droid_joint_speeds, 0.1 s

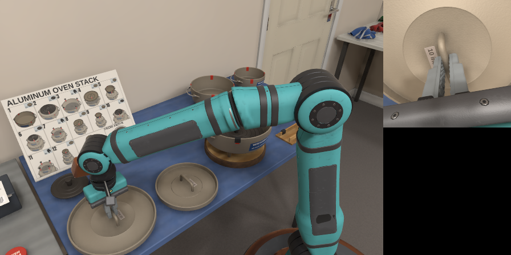R joints -25 7 105 0 69 51, 642 276 41, 0 0 -100, 44 90 0, 9. Camera 154 708 762, 37 -74 -57, -90 -44 -1

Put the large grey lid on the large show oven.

[0.12, -0.20, -0.02, 0.00, 0.21, -0.12, 1.00]
